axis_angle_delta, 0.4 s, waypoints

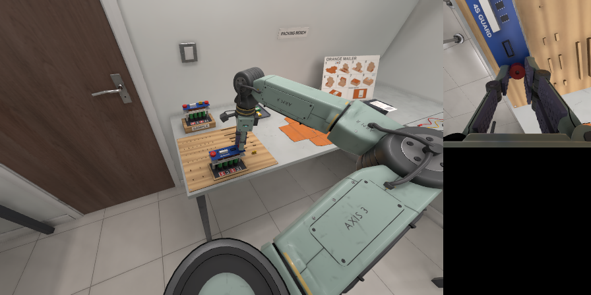R 684 -40 111, 0 0 -100, 100 7 0, 21. Base. Head 4 44. Camera 238 6 519, 72 5 -70, 7 -100 0

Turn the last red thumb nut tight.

position: 0.0 0.0 0.0; rotation: 0.00 0.00 -1.00 55.5; gripper: 1.6
base: 0.0 0.0 0.0
head: -0.1 0.0
